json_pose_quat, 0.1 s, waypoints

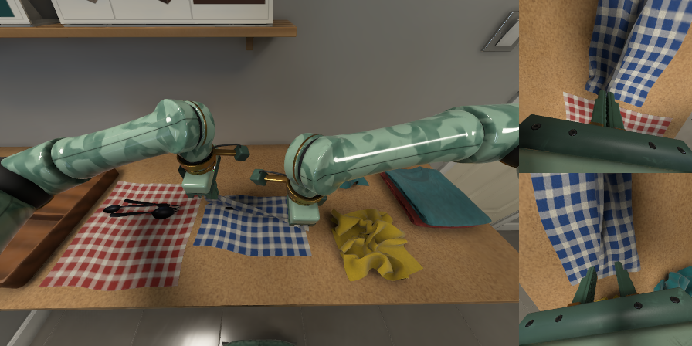R 423 -79 897, 23 1 -97, 97 -1 23, 32. L 465 117 912, 12 0 -99, -99 4 -12, 2. Base. Head 0 46. Camera 195 0 1265, 70 0 -72, 0 -100 0
{"right": {"position": [0.423, -0.079, 0.897], "rotation": [0.079, 0.706, 0.699, 0.086], "gripper": 0.032}, "left": {"position": [0.465, 0.117, 0.912], "rotation": [0.044, -0.691, 0.721, -0.044], "gripper": 0.002}, "base": [0.000, 0.000, 0.000], "head": [0.001, 0.799]}

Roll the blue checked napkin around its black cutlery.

{"right": {"position": [0.426, -0.078, 0.899], "rotation": [0.073, 0.706, 0.700, 0.080], "gripper": 0.035}, "left": {"position": [0.470, 0.117, 0.915], "rotation": [0.032, -0.692, 0.721, -0.032], "gripper": 0.004}, "base": [-0.001, -0.001, 0.000], "head": [0.006, 0.790]}
